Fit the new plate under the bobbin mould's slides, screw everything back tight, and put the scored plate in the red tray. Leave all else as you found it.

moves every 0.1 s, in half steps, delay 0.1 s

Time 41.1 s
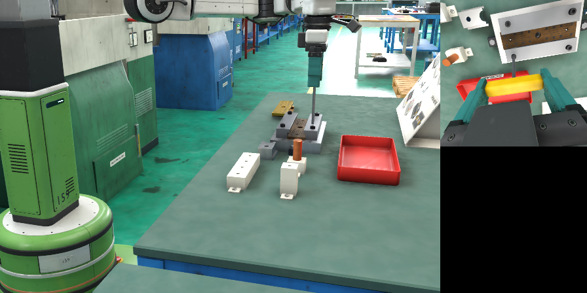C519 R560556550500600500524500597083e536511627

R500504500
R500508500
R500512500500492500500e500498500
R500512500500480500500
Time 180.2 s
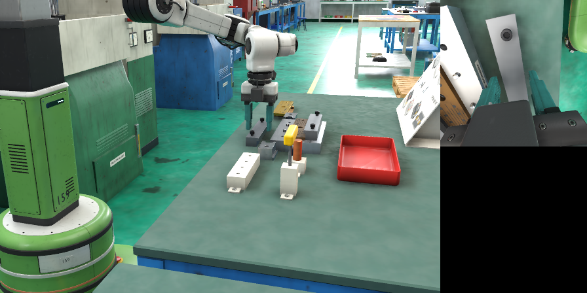C519 R527592576500600500403500525048e509530657

R556426487
R578442479
R596462476
R602480476
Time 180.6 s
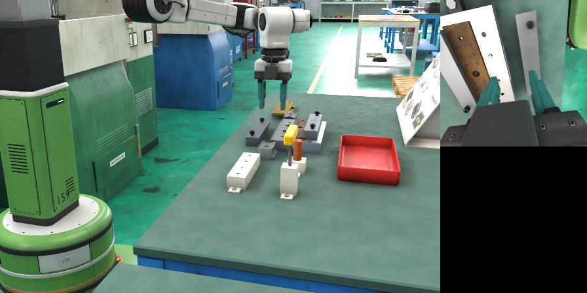C519 R536578574500600500403500525048e517520653

R600492476
R590500478e537488457
R562516485
R532530493
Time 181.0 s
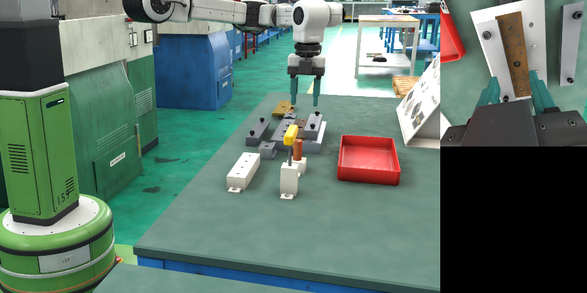C519 R557574569499600500403499525048e526518643

R512526498
hold
hold
hold
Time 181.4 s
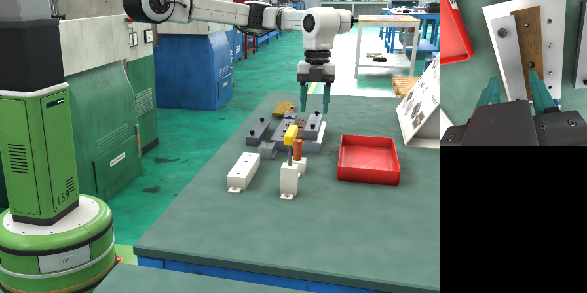C519 R564578567500600500403500525048e527520641

R498516500
R498532498
R500536498
R500532500
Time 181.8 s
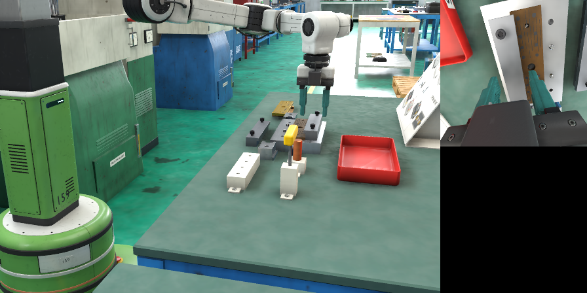C519 R563582567500600500403500525048e527522641

R500530500
R500528500
R500516500
hold
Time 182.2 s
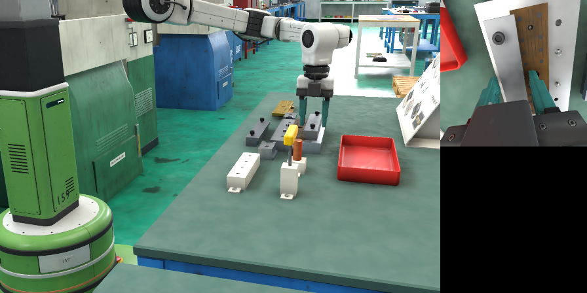C519 R563589567500600500403500525048e526526640

hold
R500498500500500500460
R500498500500500500460
R500500500500500500460
R500500500500500500460
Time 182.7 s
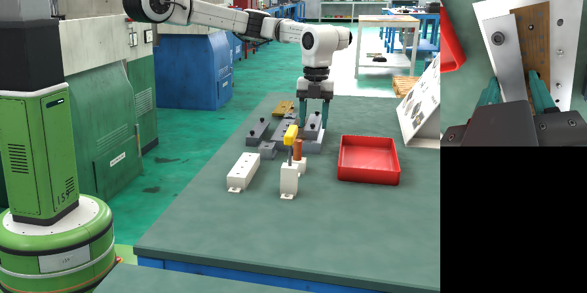C519 R563589567500600500403500525044e526526640

R498500500500500500465
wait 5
R498492500
R498484500
R498474500
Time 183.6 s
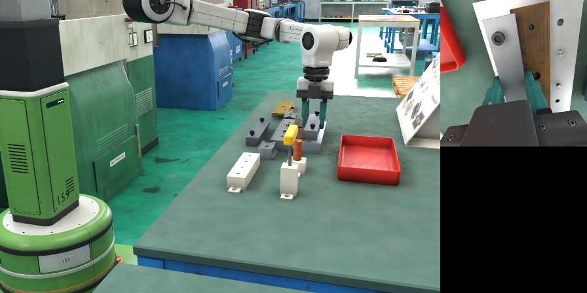C519 R563589567500600500403500525035e526526640

R498466500
R498464500e504472504
R500458500e504474502
R500468498e502486502
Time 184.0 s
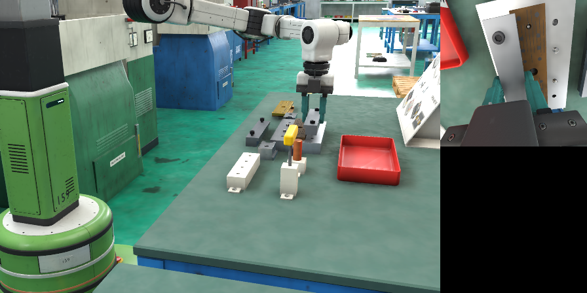C519 R563586567500600500403500525035e526523641

Re502492500
hold
hold
R514488508
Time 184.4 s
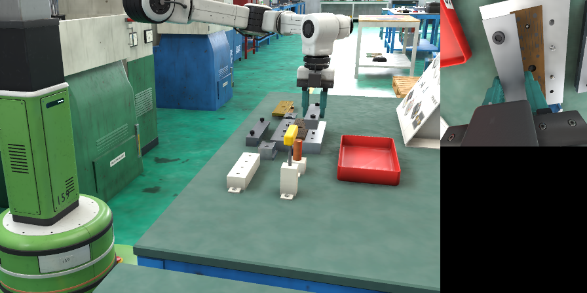C519 R563582567500600500403500525035e527522641

R532488519
R552494529
R565502535
R575510541
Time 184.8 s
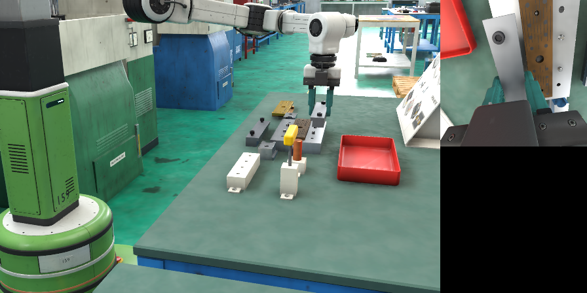C519 R570582570500600500403500525035e527521641

R575518543e508500488
R559532535e506512486
R540542523e504520486
R518540510e502518490
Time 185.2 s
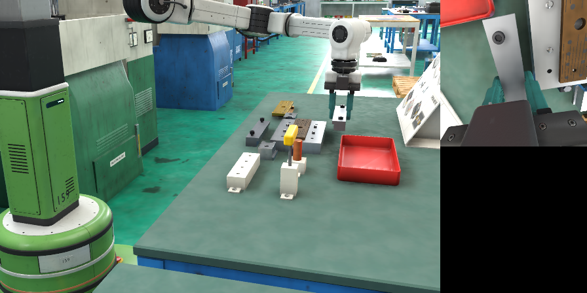C519 R585587579499600500403499525035e528523638

R506530504e500512496
R502516500e500512496
R500510498e500510496
hold
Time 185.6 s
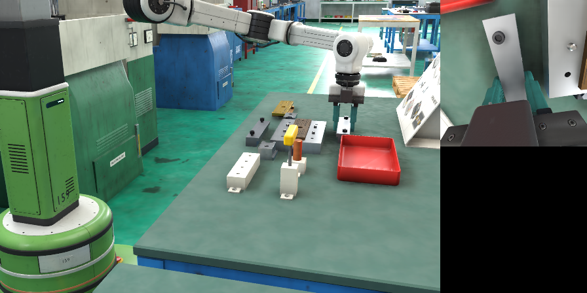C519 R588596580500600500403500525035e528527636

hold
R498494502
hold
R500500500500500500514
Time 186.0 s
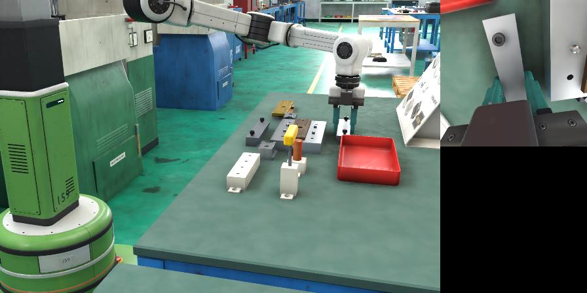C519 R588597580500600500403500525035e528528636

R500500500500500500513
hold
hold
hold
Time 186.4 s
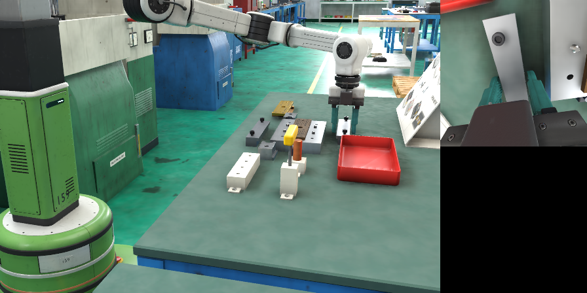C519 R588597580500600500403500525043e528528636

hold
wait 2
R498478500e502484504
R496456500e504468508
R488434496
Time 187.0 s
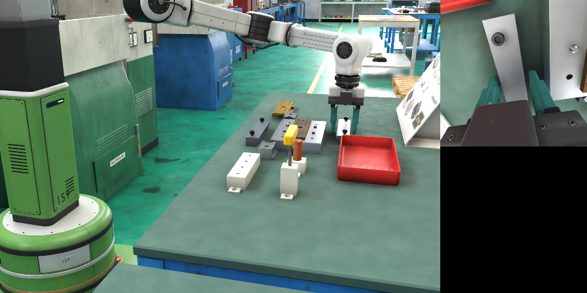C519 R588597580500600500403500525048e528527636

R474424492500500500512
R446432483
R422454475
R409480468
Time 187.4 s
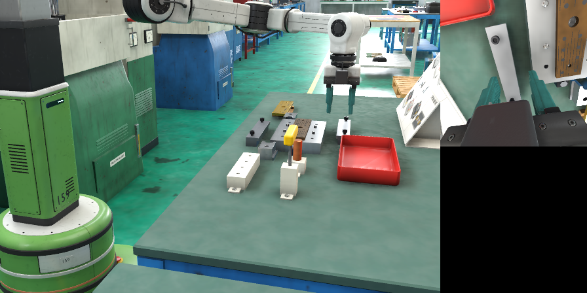C519 R581581578500600500403500525048e527520640

R405500466e484506520
R411516469e488510514
R422526475
R448536483
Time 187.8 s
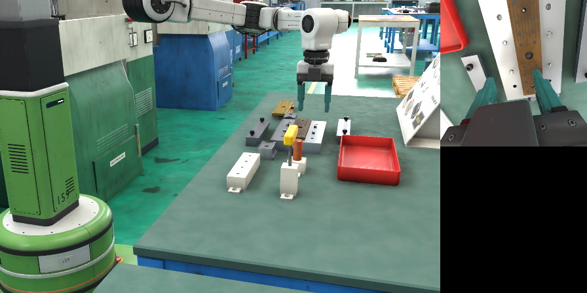C519 R564579572501600500403501525060e524520645

R476536492
R492524496
hold
hold
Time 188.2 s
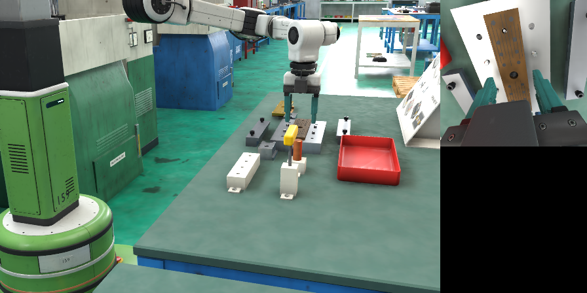C519 R555586569500600500403500525060e523525645

R500500500
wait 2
R500510500
R500520500
R500524500
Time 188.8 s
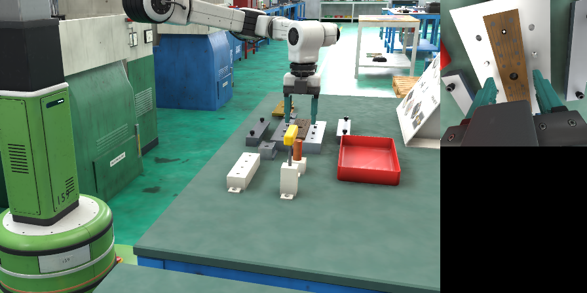C519 R555587569500600500403500525060e523526645

R500520500
R500512500
hold
hold
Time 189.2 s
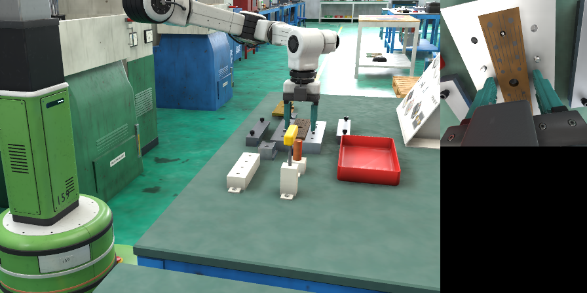C519 R555592569500600500403500525060e522528645

R500498500500500500460
R500498500500500500460
R500500500500500500460
R498500500500500500460
R498500500500500500460
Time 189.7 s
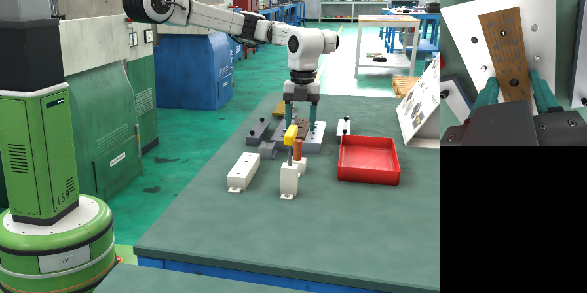C519 R555592569500600500403500525049e522528645

R500498498500500500490
R500498498500500500490
R500498500500500500490
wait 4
R500492500
R500484500
R500476498
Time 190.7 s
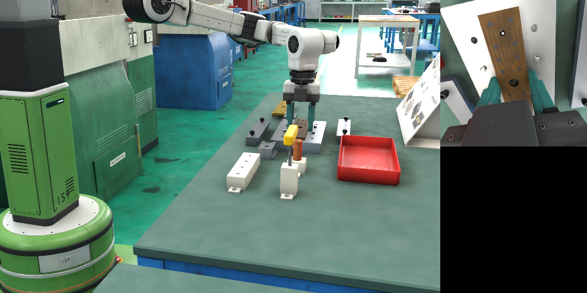C519 R555592569500600500403500525046e522528645

R498472498
R498466500e504478502
R500468502e502480504
R500478500e502486502
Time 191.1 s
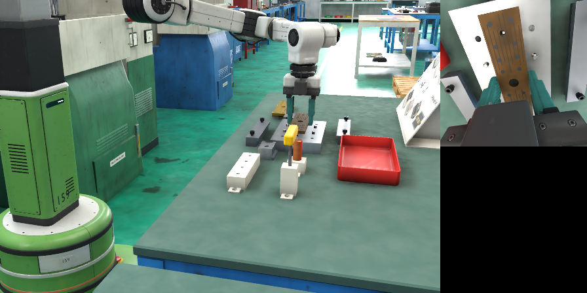C519 R555586569500600500403500525046e523525645

Re502492500
hold
hold
R510496520
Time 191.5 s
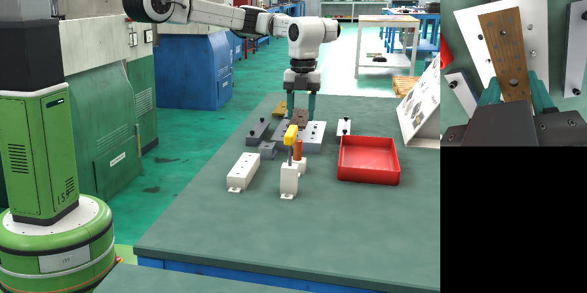C519 R555584569500600500403500525046e523523645

R521496542
R533498565
R539498577
R543498589e465492537
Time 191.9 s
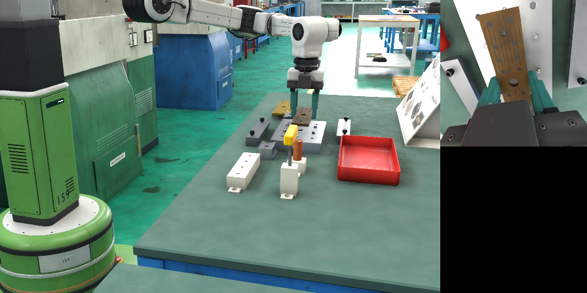C519 R558584575500600500403500525046e519523649

R546498593e467486535
R546500595e472488530
R546500595e476492524
R546502595e480496518
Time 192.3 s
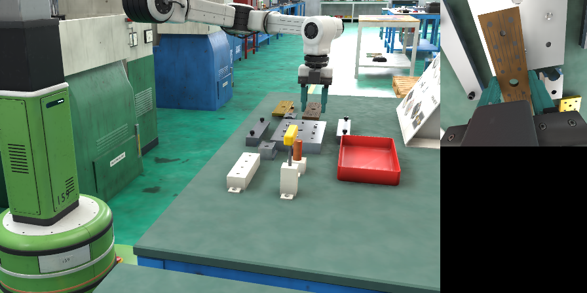C519 R569585597500600500403500525046e513521657

R544508591e486500512
R537528573e490512506
R525548552e494522500
R514550528e498522496
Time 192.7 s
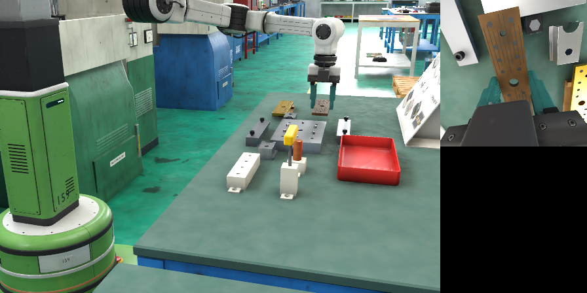C519 R579589615500600500403500525046e509522659

R506538510
R500526500
R500516498
R500506498
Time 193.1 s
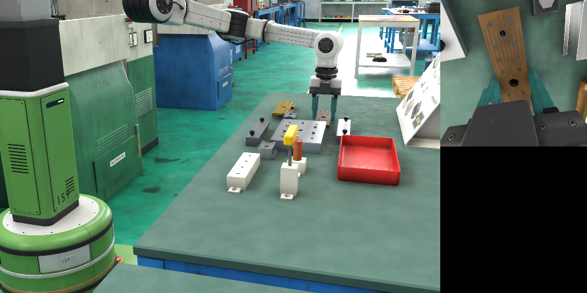C519 R581598619500600500403500525046e509527658

hold
hold
R498500500500500500515
R498500500500500500514
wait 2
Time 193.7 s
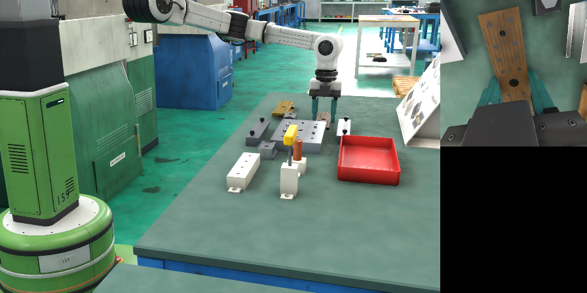C519 R581599619500600500403500525046e509528658

R500500500
hold
hold
hold
R498476502
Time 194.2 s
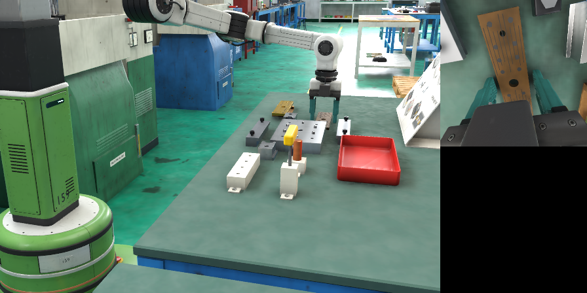C519 R581599619500600500403500525060e509528658

R496452504
R486430514
R470426527e467458533
R449442551
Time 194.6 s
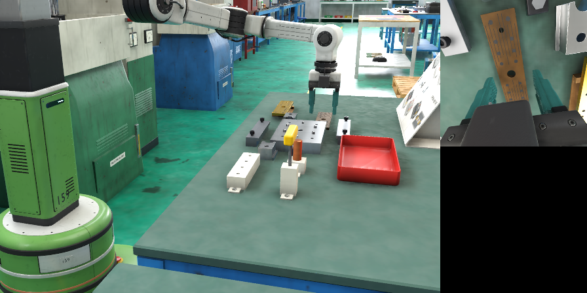C519 R579591620500600500403500525060e508524661

R431470567e421504549
R423492575e407526546
R423506575e407518540
R427516573e411508535
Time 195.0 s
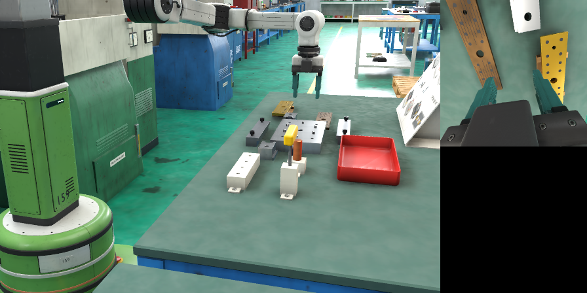C519 R566583634500600500403500525060e492522671

R435522565e420508527
R455530543
R476534520
R492526506
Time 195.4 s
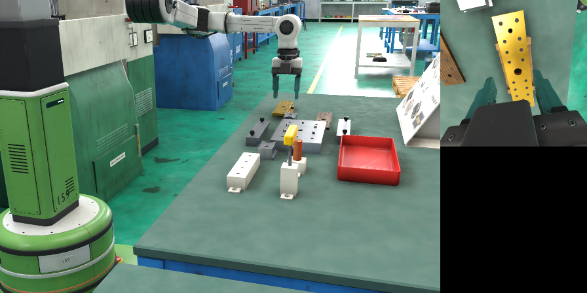C519 R553587647500600500403500525060e476525676

hold
hold
hold
R498508498
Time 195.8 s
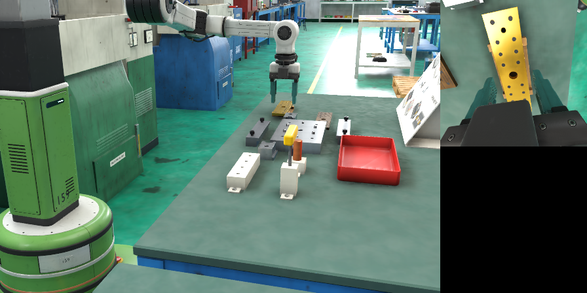C519 R552591648500600500403500525060e474527676

R498518496
R500522496
R500520498
R500512500
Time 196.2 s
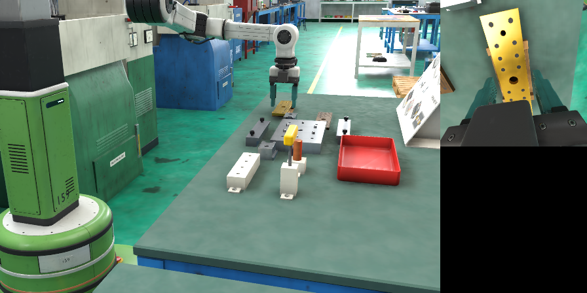C519 R552594647500600500403500525060e475528676

R500504500
hold
R500500500500500500460
R500500500500500500460
R500498500500500500460
hold
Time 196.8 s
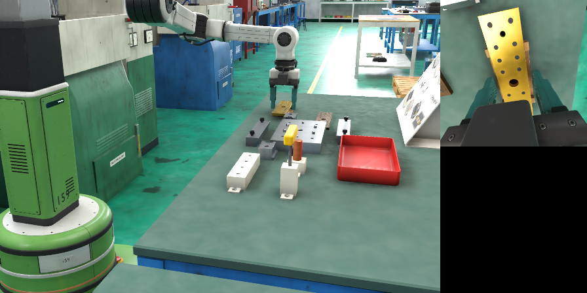C519 R552596647500600500403500525060e475529676

R500498500500500500460
R500500500500500500460
R500500500500500500490
R500500500500500500490
R500500500500500500490
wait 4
R500492500
R500482500
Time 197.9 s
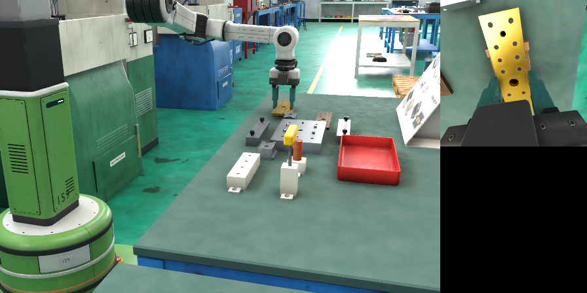C519 R552595647500600500403500525046e475529676

R500472500
R498466500
R498460500
R500460498
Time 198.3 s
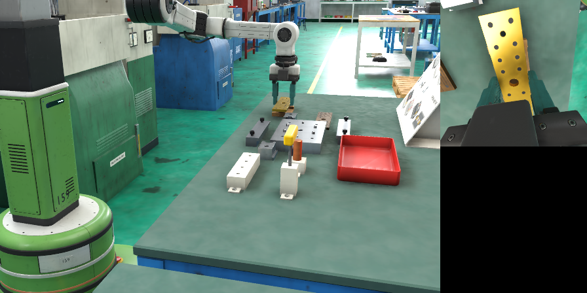C519 R552591647500600500403500525046e475527676

R500476500
R500490500
hold
hold
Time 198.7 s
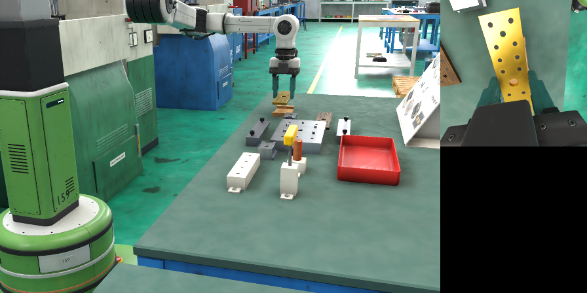C519 R552586647500600500403500525046e475525677

R500496476e510496498
R503494450e518496496
R503494424e532500491
R504492406e544506485
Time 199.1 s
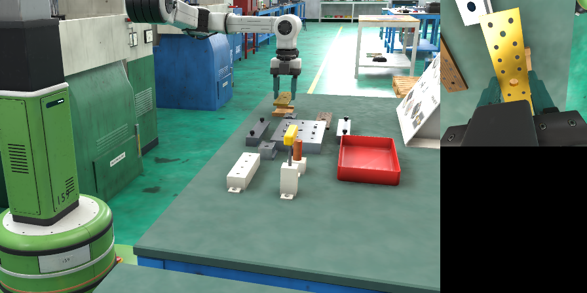C519 R552586640500600500403500525046e477525676

R506492394e556508479
R506492390e562506475
R506492388e567506469
R506492388e571506463
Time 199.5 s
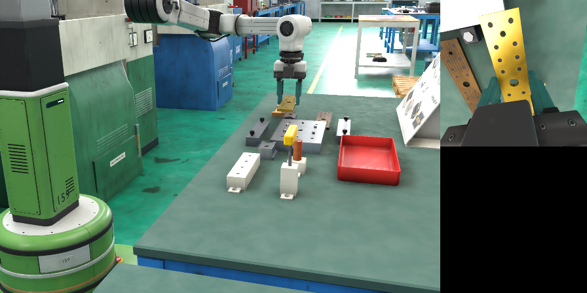C519 R553585617500600500403500525046e488526672

R506492388e573508457
R506492388e575508451
R506492388e577506443
R504492388e577504435
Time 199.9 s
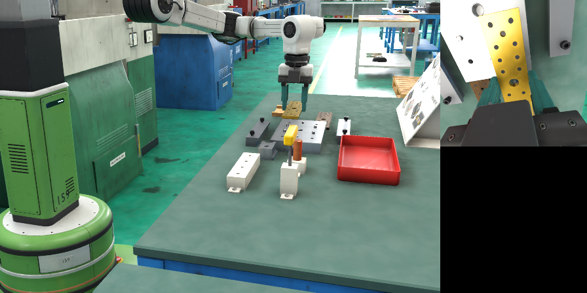C519 R554584593500600500403500524046e504528662

R504494394e569504435
R504500406e559504439
R503514438
R503522468
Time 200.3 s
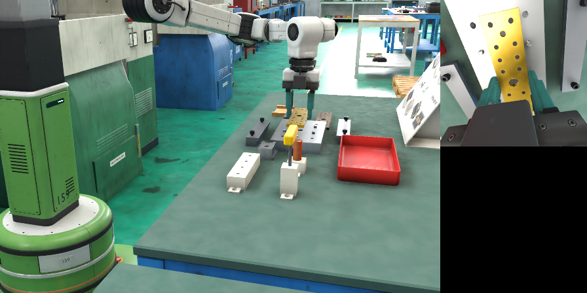C519 R555585572500600500403499525046e519529648

R500518488
R500510494
hold
hold
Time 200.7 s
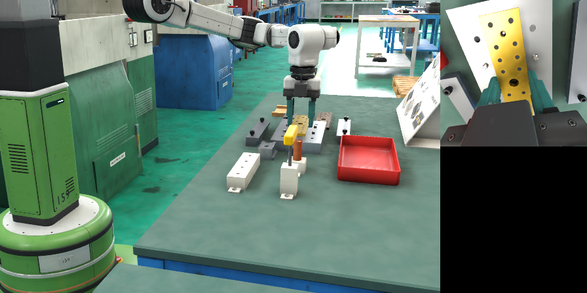C519 R555589569500600500403500525046e521532644

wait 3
R500498502
R500502502
R498506500
R498508500
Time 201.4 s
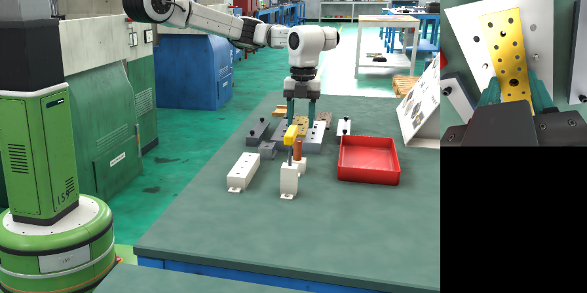C519 R555590569500600500403500525046e521532644

R500506500
hold
R500498500
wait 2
R498500500500500500514
hold
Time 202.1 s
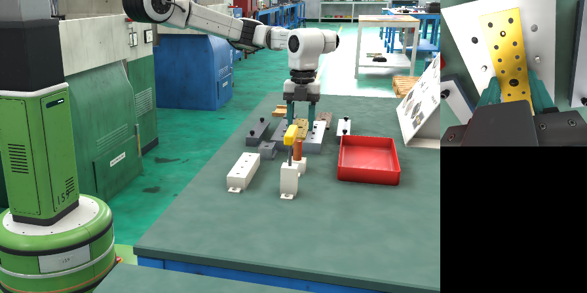C519 R555591569500600500403500525046e521533644

hold
hold
hold
R500500500
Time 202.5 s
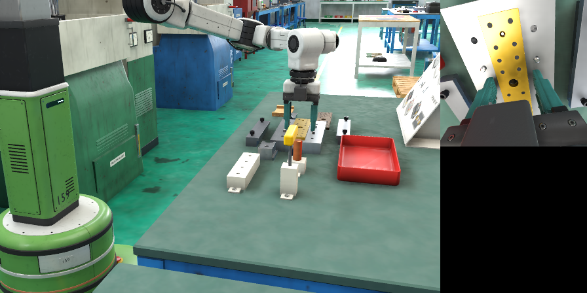C519 R555591569500600500403500525060e521533644

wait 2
R502480500
R504458502
R516440506
R532436511500500500488
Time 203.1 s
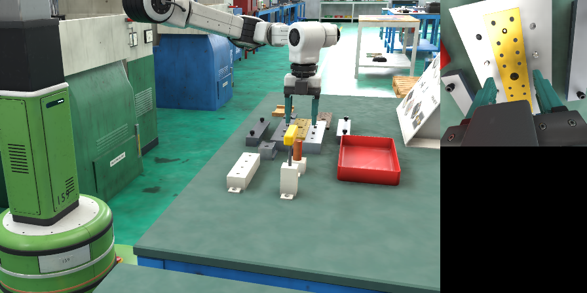C519 R555587569500600500403500525060e521531644

R558450519
R580472525e516470490
R590496529e516478486
R592510530
